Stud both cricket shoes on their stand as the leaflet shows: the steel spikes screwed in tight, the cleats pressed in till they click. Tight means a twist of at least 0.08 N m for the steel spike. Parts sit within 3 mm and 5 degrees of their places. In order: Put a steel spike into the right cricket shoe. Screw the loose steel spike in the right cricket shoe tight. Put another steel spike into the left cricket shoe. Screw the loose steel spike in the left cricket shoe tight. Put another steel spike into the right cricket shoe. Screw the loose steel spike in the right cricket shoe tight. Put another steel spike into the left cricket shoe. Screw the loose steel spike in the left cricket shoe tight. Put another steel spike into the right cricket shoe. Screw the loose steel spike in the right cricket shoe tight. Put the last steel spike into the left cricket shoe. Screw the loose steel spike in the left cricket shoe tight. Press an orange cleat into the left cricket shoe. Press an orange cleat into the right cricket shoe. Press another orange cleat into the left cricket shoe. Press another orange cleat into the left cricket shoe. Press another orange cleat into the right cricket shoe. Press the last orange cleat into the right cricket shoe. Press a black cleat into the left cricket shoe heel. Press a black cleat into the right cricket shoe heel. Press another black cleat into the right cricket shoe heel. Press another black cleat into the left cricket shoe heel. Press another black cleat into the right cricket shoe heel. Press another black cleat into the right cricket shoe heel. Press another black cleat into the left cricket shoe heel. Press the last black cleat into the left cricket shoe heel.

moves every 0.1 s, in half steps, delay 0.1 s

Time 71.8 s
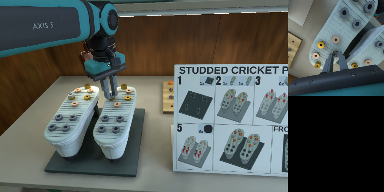C534 R470577378500600500421500439018

R499498497500614500500
R501498498500614500500
R500498498500614500500
R500498498500614500500
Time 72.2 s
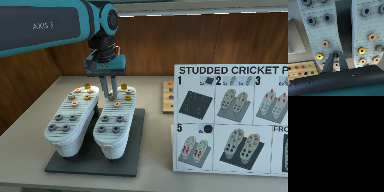C534 R470577378500600500401500511018

R499498498500614500500
R499498498500614500500
R500498497500606500500
R500498497500598500500
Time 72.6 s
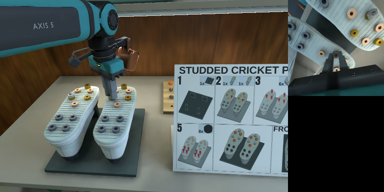C534 R470577378500600500435500576018

R499498497500588500500
R499498497500578500500
R499498498500564500500
R498498498500554500500
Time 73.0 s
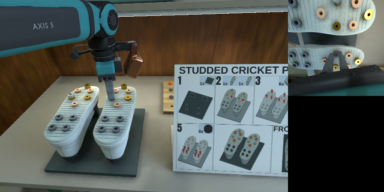C534 R470577378500600500490500599018

R500498498500540500500
R500498498500528500500
R500498498500514500500
R500498498500506500500
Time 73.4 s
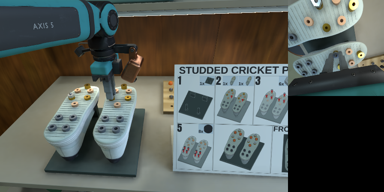C534 R470577378500600500518500598018

hold
hold
R500496498500500500510
R500496498500500500509
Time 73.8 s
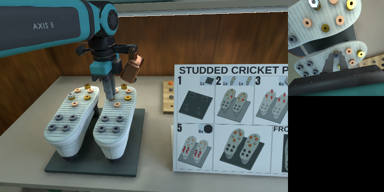C534 R470577378500600500521500598018

R500494498
R500492498
R500484498
R500478498500500500504
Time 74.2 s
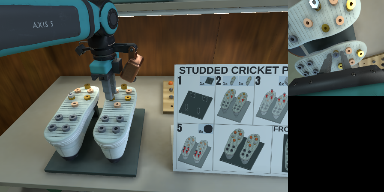C534 R470577378500600500521500598028

R500474498
R500476498500494500500
R499484496500458500500
R500492498500420500500
